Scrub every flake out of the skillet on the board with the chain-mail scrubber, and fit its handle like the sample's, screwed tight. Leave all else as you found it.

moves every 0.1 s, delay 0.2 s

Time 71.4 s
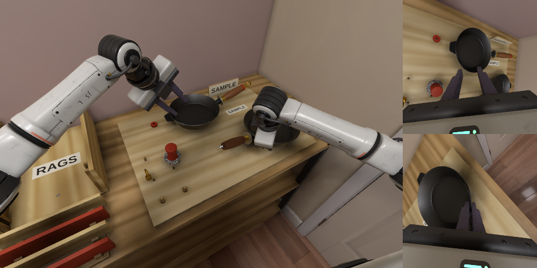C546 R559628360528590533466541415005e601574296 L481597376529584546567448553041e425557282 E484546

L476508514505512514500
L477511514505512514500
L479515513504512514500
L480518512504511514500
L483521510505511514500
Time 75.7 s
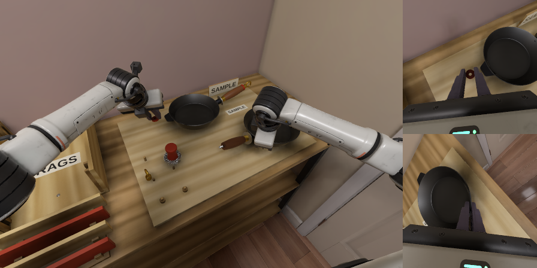C546 R559628360528590532466541415005e601574296 L459619387507585552598484513024e427559282 E484546

L515495486496488487500
L517497485496488487500
L517499485496488487500
L517500484496488487500
L517500484496487487500
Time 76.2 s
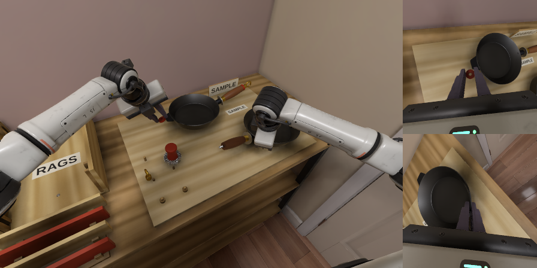C546 R559628360528590532466541415005e601574296 L468615379516586548585463537024e422562279 E484546

L518500484496488486500e496516493
L518500485496488487500
L517500485496488487500
L517500484496488487500
L517501484496488487500
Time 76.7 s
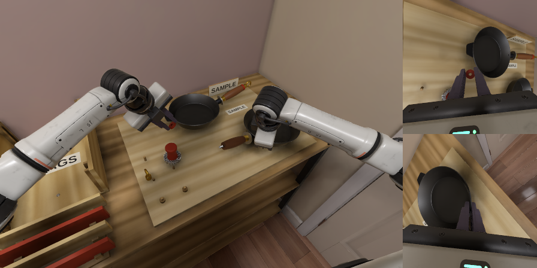C546 R559628360528590532466541415005e601574296 L477614370526584547562448558024e419570275 E484546

L517500485496488487500
L517500485496488487500
L517499485496488487500
L517499485496488487500
L518500485496488487500
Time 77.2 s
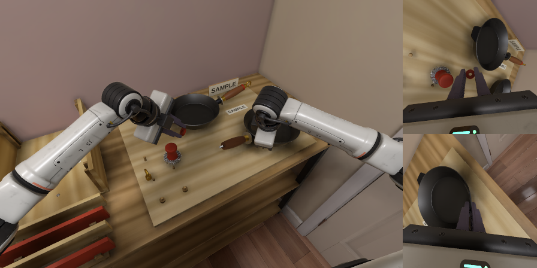C546 R559628360528590532466541415005e601574296 L486614361536580548532441574024e418578270 E484546

L517500485496488487500
L517500485496488487500
L517499486496488487500
L517499486496488487500
L517500485496488487500
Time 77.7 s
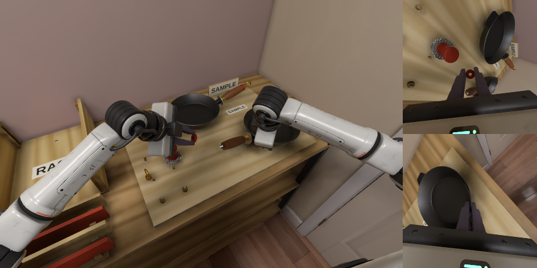C546 R559628360528590532466541415005e601574296 L495614353543574552499443582024e420588263 E484546

L517500485496488487500
L517501486496488487500
L518503487496488487500
L519504490497489488500
L518505497498492492500
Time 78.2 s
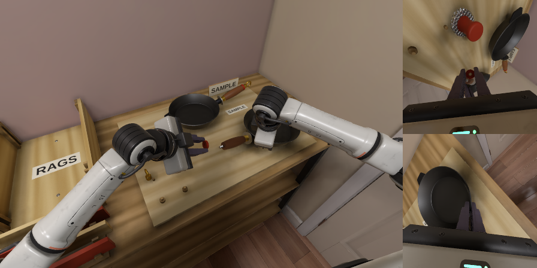C546 R559628360528590532466541415005e601574296 L505614345548566557466454582024e426598253 E484546

L516505504499496496500
L509504504
hold
hold
hold
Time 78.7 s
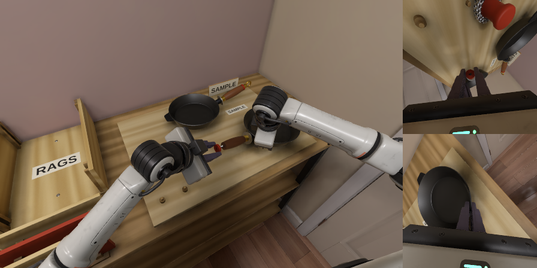C546 R559628360528590532466541415005e601574296 L512616344549563561453460579024e433601251 E484546

L501500502
L503500503499500500500
L504501504
L505502504
L506503504
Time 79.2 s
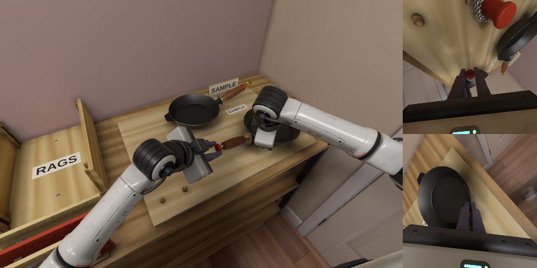C546 R559628360528590532466541415005e601574296 L513616345549563560454461579024e434601252 E484546

L505503504
L504503503
L504502503499500501500
L503501502497499504500
L502500502496499507500
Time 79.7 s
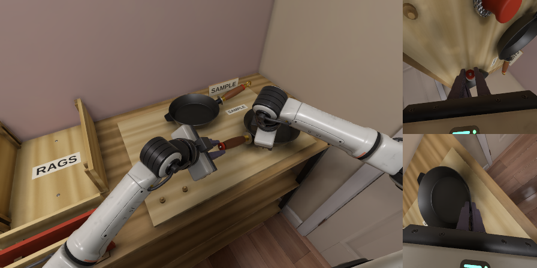C546 R559628360528590532466541415005e601574296 L516617347549563560454461580024e436600254 E484546

L502500501497500505500
L501500500
hold
hold
L500500500500500500517
hold
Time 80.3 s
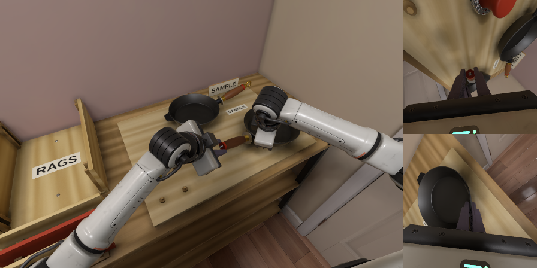C546 R559628360528590532466541415005e601574296 L516617347544569557456461581024e439598257 E484546

hold
hold
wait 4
L500490496
L498481490500501501485e495495505
L492479487499505503500
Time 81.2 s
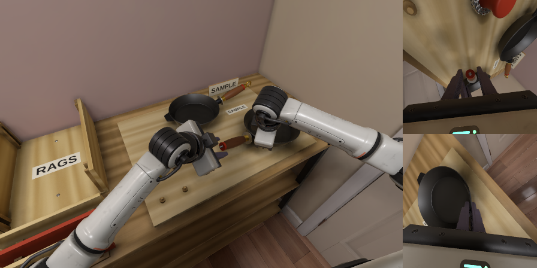C546 R559628360528590532466541415005e601574296 L516617347544569557456461581041e439597257 E484546

L486485487498509506500
L482493490497512509500
L479501493497514510500
L477504495496515510500
L477505494496515511500
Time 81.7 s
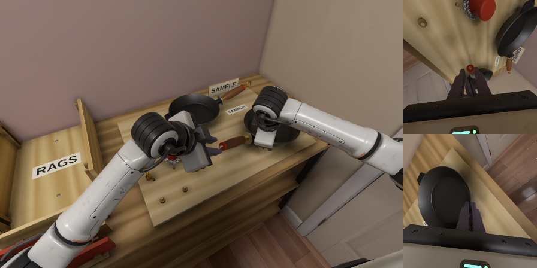C546 R559628360528590532466541415005e601574296 L510609341544575549473460587026e430592262 E484546

L477505494497515511500
L477505494497515510500
L476504494497515510500
L477504494497515511500
L476505494496515511500
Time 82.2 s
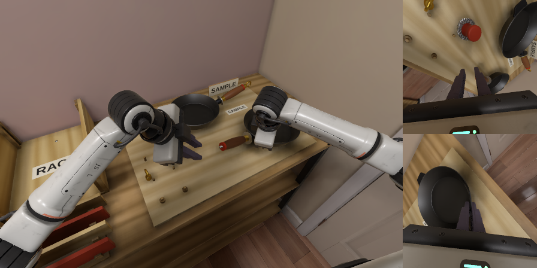C546 R559628360528590533466541415005e601574296 L496611338540586532507463593026e422584267 E484546

L476504494496515510500
L476504495497515510500
L476504495497515511500
L476503495497515511500
L476503494497515510500
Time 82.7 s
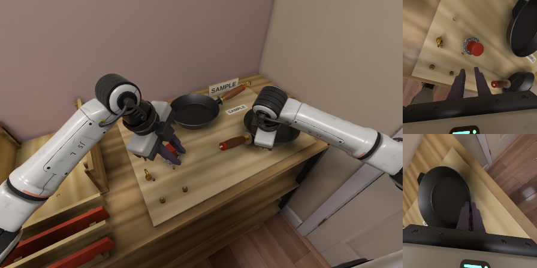C546 R559628360528590533466541415005e601574296 L483614334529594516540473588026e418576271 E484546

L475504494497514510500
L475504495497514511500
L475503496497515511500e492482506
L476503495497515510500e491480506
L478502496497513509500e492482504
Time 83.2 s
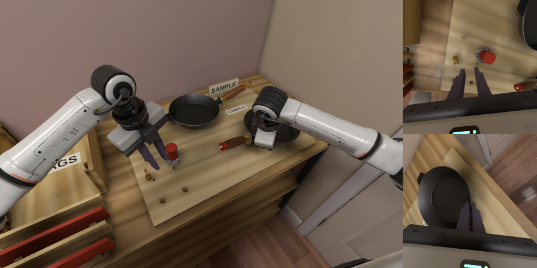C546 R559628360528590533466541415005e601574296 L469616331512599505567489573026e414568274 E484546

L483502497498510507500e493484503
L491501499499505504500e496490502
L497500500
hold
hold
